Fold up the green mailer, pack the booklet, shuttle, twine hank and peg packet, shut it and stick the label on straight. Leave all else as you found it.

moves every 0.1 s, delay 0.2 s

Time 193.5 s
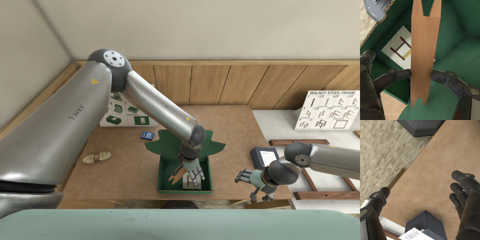C552 R585667281500600499429500570109t500435645i523562646m500562647r477563647e644558256 L509666301498600501434498575029t500526629i523418642m500479630r477409639e458545319 E500552

L498526498e493535501
L498526498e495534499
L499526499e498528498
L499526499
L500519499
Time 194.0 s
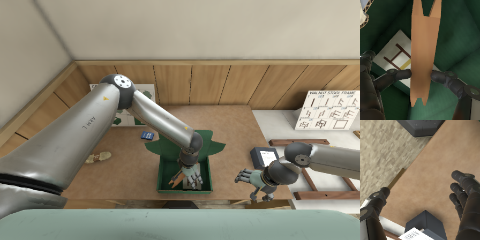C552 R585667281500600499429500570109t500435645i523562646m500562647r477563647e644558256 L509681300498600501433498575029t500526629i523418642m500479630r477409639e456562319 E500552

L500513499e496515498
L499511499e494516498
L498511499e495514498
Le498510498
L499503500
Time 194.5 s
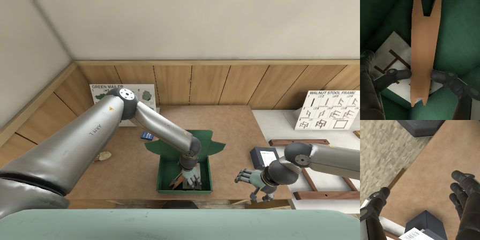C552 R585667281500600499429500570109t500435645i523562646m500562647r477563647e644558256 L509689300499600501434499575029t500526629i523415641m500479630r477408638e455570318 E500552

hold
hold
L499499499500500500500
hold
hold
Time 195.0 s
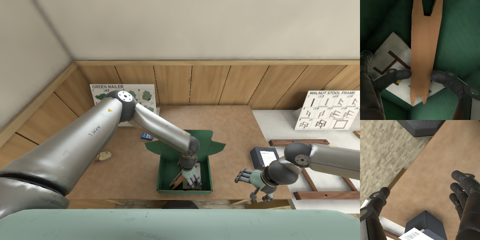C552 R585667281500600499429500570109t500435645i523562646m500562647r477563647e644558256 L509689300500600499434501575030t500526629i523415641m500479630r477408638e452571318 E500552

hold
hold
L499499499500500500500
hold
hold
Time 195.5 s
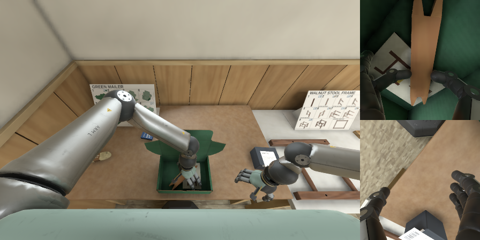C552 R585667281500600499429500570109t500435645i523562646m500562647r477563647e644558256 L509689300500600499434501575030t500526629i523416641m500479630r477409638e452571318 E500552

hold
Lm500503499
Lt500499500i500501500m500501500
Lt500501500i500499500m500499500r500501500
Li500499500r500499500
Lt500501500i500501500m500499500
